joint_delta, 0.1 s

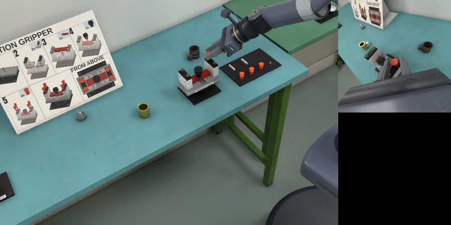R joints -3 32 94 70 30 87, 612 131 137, 58 50 -65, 65 -76 0, 28. Torso joints 471. Base. Camera -203 880 1030, 57 -38 -73, -63 -77 -9

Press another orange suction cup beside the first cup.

B500500500
